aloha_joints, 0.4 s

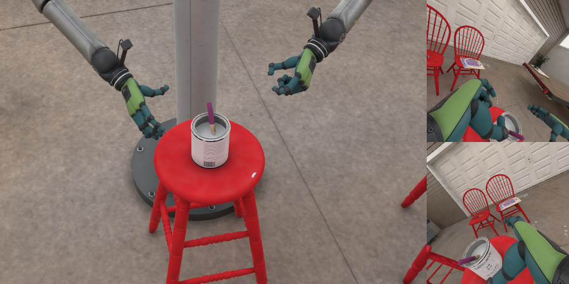R joints 8 47 -54 99 54 2 55, 430 -92 773, 7 89 -46, 100 -8 0, 96, tips 15 -36 106, 21 130 107, 4 131 108, -13 131 105, -30 123 86. L joints 23 69 -66 111 52 7 75, 442 173 881, 6 -90 -43, -100 -7 0, 29, tips 16 -16 107, 16 -77 108, 6 -43 74, -10 -41 66, -22 -39 59. Camera 1546 -53 1881, -67 5 -74, 5 100 3
[0.407, 1.202, -1.146, 1.938, 0.913, 0.129, 1.309, 0.30, 0.016, -0.016, 0.107, 0.016, -0.077, 0.108, 0.006, -0.043, 0.074, -0.010, -0.041, 0.066, -0.022, -0.039, 0.059, 0.142, 0.817, -0.948, 1.726, 0.937, 0.034, 0.961, 1.00, 0.015, -0.036, 0.106, 0.021, 0.130, 0.107, 0.004, 0.131, 0.108, -0.013, 0.131, 0.105, -0.030, 0.123, 0.086]

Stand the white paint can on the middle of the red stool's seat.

[0.405, 1.201, -1.144, 1.939, 0.914, 0.127, 1.307, 0.30, 0.015, -0.017, 0.108, 0.016, -0.077, 0.108, 0.006, -0.043, 0.074, -0.010, -0.041, 0.066, -0.021, -0.039, 0.059, 0.147, 0.884, -0.918, 1.811, 0.944, -0.048, 0.965, 1.00, 0.015, -0.036, 0.106, 0.021, 0.129, 0.108, 0.004, 0.131, 0.108, -0.013, 0.131, 0.104, -0.030, 0.125, 0.084]
